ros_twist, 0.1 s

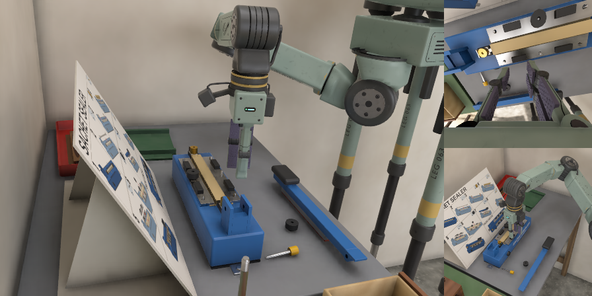R 609 53 877, 0 0 -100, -41 -91 0, 32. Base. Camera 986 619 1201, -47 -79 -40, -87 48 7

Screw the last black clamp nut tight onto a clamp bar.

twist: {linear: {x: -0.117, y: 0.117, z: -0.091}, angular: {x: 0.01, y: -0.03, z: 2.12}}
gripper: {position: 0.032}
cmd_vel: {linear: {x: 0.000, y: 0.000}, angular: {z: 0.00}}
